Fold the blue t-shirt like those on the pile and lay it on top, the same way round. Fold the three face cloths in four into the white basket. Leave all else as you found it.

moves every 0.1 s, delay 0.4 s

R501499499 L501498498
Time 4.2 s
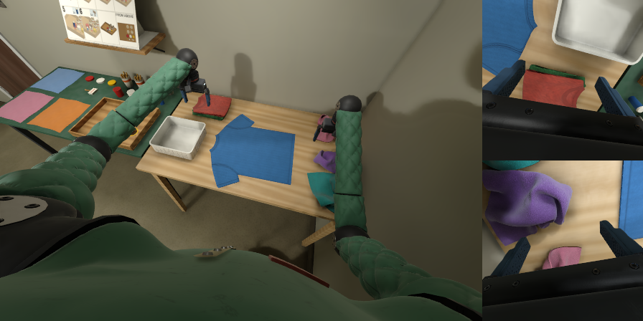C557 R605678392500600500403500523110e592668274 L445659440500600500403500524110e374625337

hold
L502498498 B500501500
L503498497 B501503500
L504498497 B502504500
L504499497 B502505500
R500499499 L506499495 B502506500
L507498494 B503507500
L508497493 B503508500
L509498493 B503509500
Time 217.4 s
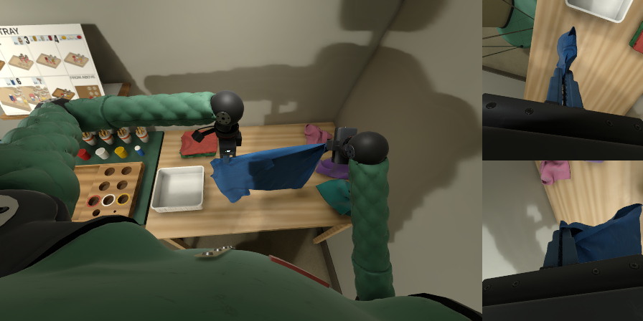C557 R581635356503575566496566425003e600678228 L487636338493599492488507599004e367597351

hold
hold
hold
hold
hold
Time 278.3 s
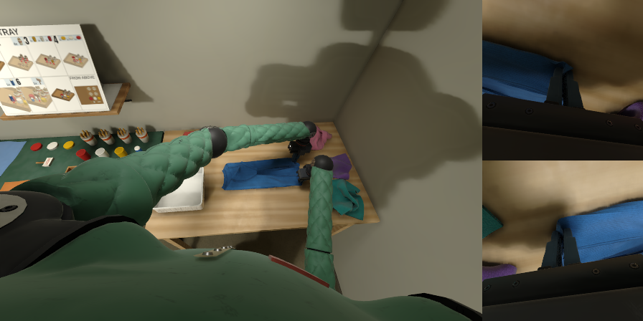C557 R578723363486598516402488487006e560684231 L575723394490598481599512510004e472629353

R498502499500500500490
hold
hold
hold
hold
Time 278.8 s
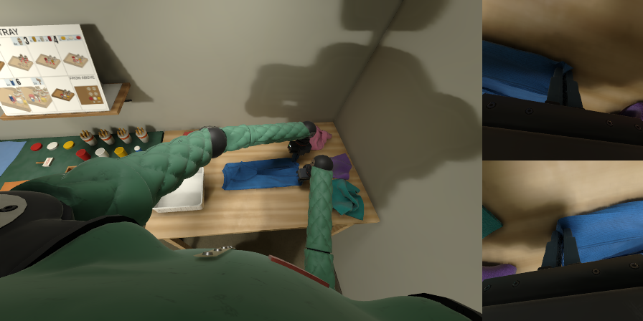C557 R578723363486598516402488487004e560684231 L574723394490598481599512510003e471629353

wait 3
R498496499500500499500 L498494499500500499500
R498489499500500498500 L497487499500500498500
R496482499500500497500 L496480499500500497500e490494507
R494477498500501497500 L494476498500500497500
R491475498501501496500 L491474498500499497500
R489474498501501496500 L489474497500499496500
R487475498500501496500 L486475498500500496500
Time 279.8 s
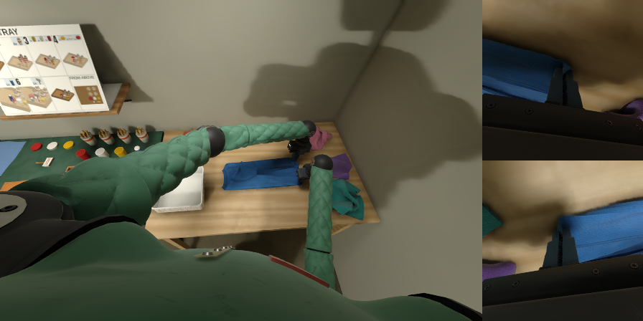C557 R577720363488598516401490487003e559684231 L574720394492598481599510510003e466628354

R484476498500501496500 L484476498500500496500
R481476498500501496500 L481477498500499496500
R478478498500501496500 L478479497500499496500
R476479497501501496500 L476480497500500496500
R474481497501501496500e485499507 L475481497500500496500
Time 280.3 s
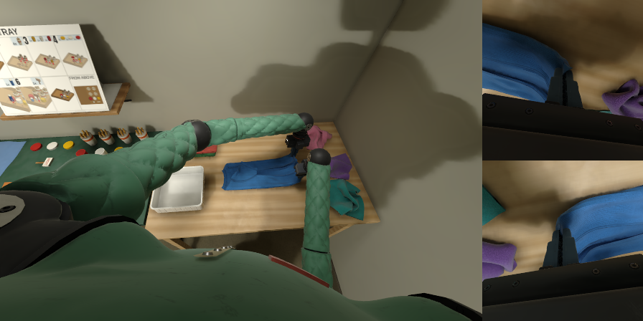C557 R572707362495598517401497489003e557684231 L568707393499598482599503510003e452626359

R472483496500501496500 L472482497500500496500
R473485497500501497500 L472484497500500496500e469495501
R482490498500500498500 L483490497
hold
hold
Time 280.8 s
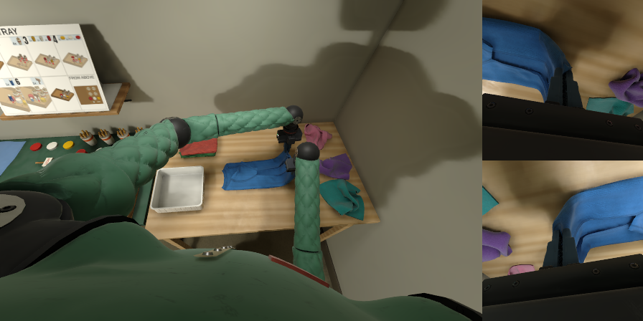C557 R560696361503598518401504490003e550683232 L556696392506598483599495511003e432625359

hold
hold
L499498499
R500499498
hold
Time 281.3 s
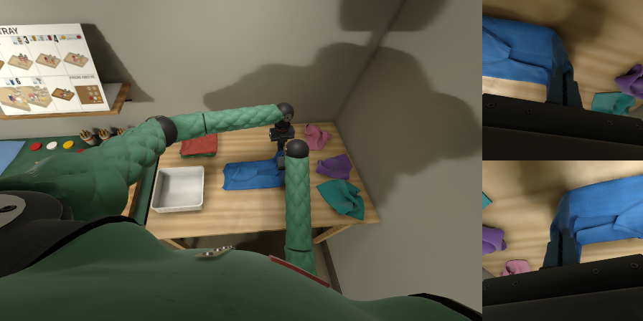C557 R554693361505598518401507491003e548683232 L551693392509598483599493511003e428623360

R501499498
hold
hold
hold
hold
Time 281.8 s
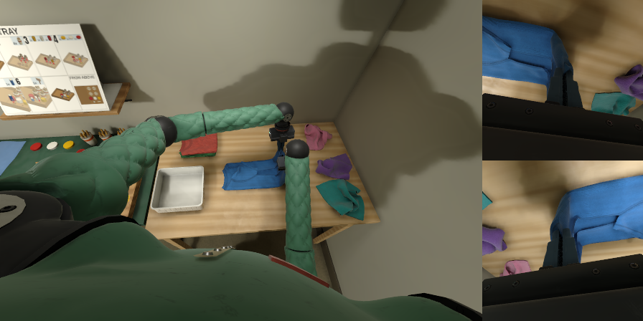C557 R554693360505598518401507491003e548683232 L550693392509598483599493511003e427623360

hold
R487494498501501498500 L486494498501499498500
R473490496501501497500 L472490496501499497500
R464489495500501496500 L465489496500499496500
R464491496500501496500e494499508 L466490496500500496500
R466494496500501496500e498499508 L466494496500500496500
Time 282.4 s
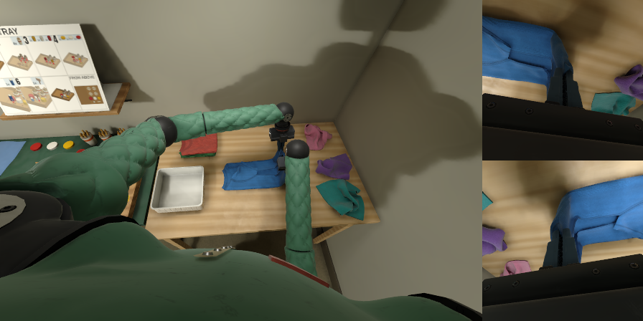C557 R552693360506598518401508491003e546683232 L548692392510598483599492511003e423623359

R467496496500501496500e500499508 L467497496500500496500
R466498496501501497500e497499508 L467498496500499496500
R466500496501501497500e499499509 L466499495500499496500
R466501496500501496500e496499510 L466502495500500496500
R467503496500500496500e498498511 L467503496501500496500
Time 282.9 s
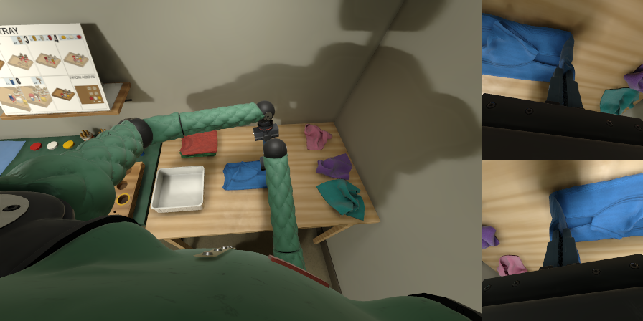C557 R533689359514597518402516493003e544683233 L529689390518597484598484512003e403622355

R467506496501500497500e502499512 L468506496501499496500
R469508496501501497500e500499512 L469508496500499496500
R471510496500501496500e498498513 L471510496500500497500
R472511497500501496500e499497514 L472511496500500497500
R474513497501501497500e501498515 L473513497500500496500
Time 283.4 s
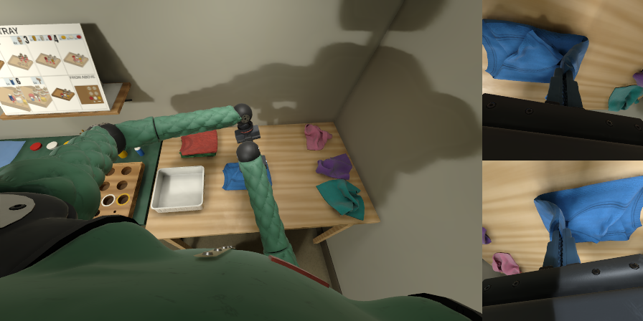C557 R514691357522596519403523495003e544682236 L511690389525596485596476513003e383620346

R475514496501501497500e504498516 L475515496501499496500
R477516496500501497500e499498514 L478516497501499496500
R480517497500501497500e498497514 L480517497501500496500
R482519497501501496500e499497514 L482519497500500496500
R485519498501500496500e501497514 L485519497500499496500
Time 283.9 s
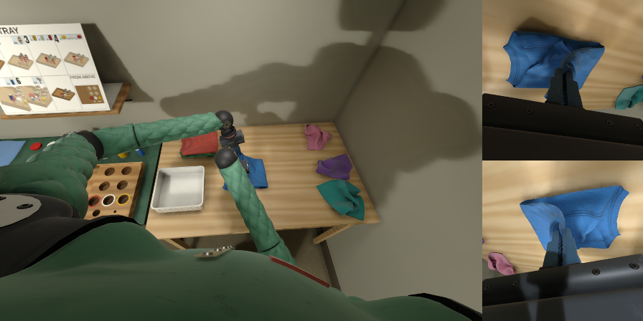C557 R499698356529594519405530497003e545682241 L495698387532594486594470514003e369619337

R488520498500500497500e499498513 L488520497501499496500
R491520498500501497500e501497514 L491521498501499496500
R493519498500501497500e500497512 L494519499501500497500
R497517499501501497500 L496517499501500497500
R499513499 L498513498
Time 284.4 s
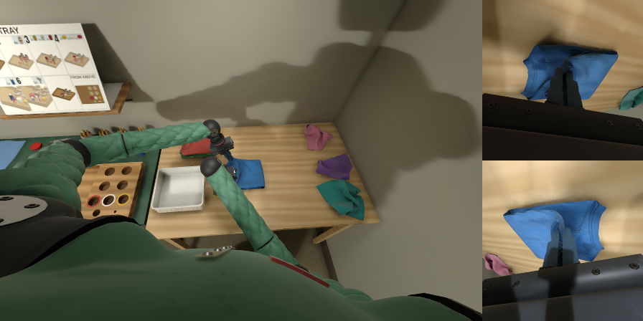C557 R489710355536591519407537498003e546681246 L486709387539591487592463515003e362621330

R499509498500500499500 L499509498500499498500
R500504498500500499500 L500503499
L501500499
hold
hold
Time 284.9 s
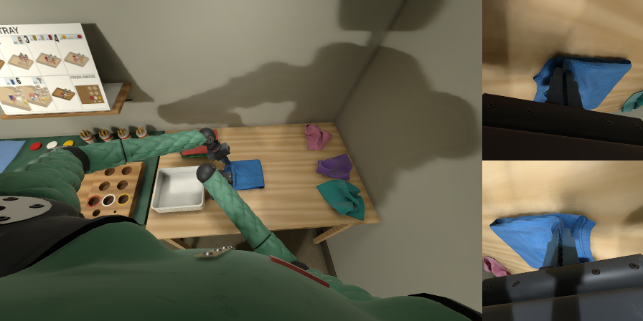C557 R487719355541589519409541500003e546681248 L483719386544589487589458515003e362624327

hold
hold
L502498499
R501498500 L503498499
hold
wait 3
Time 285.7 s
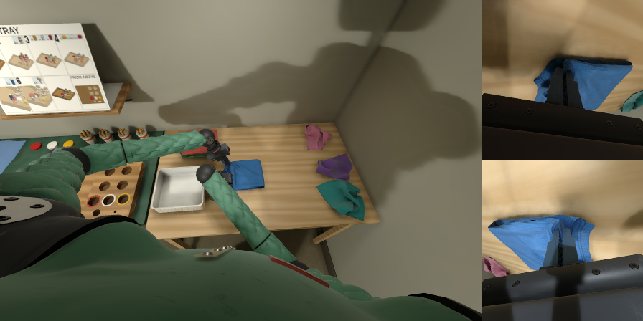C557 R487719355541589519409542500003e546681248 L484719386544589487589458515003e363625327

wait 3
R500498499500500500510 L500498498500500500510
R499497499500500500508 L499497498500500500508
Re509497517
R500498499500500500497e522495528
Re526493532
Re524492532
Re523490533
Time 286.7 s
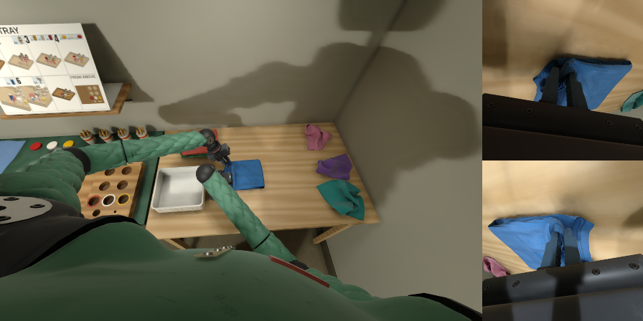C557 R486719355541589519409542500011e548680250 L484719386544589487589458515012e362624327

Re521489533
Re520488532
Re518486533
Re517484533
R501499499e516483533
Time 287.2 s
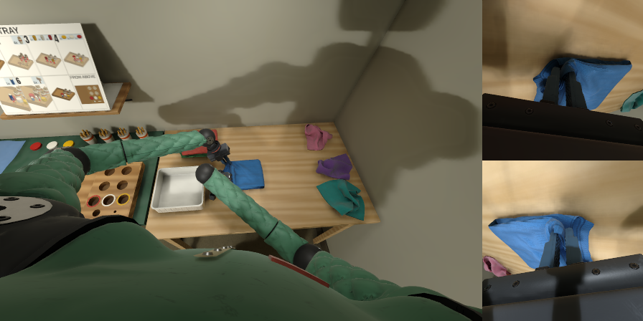C557 R486719355541589519409542500010e563676266 L483719386544589487589458515011e362624326

Re514483532
Re512482532
Re510481532
Re509479533
Re508478532
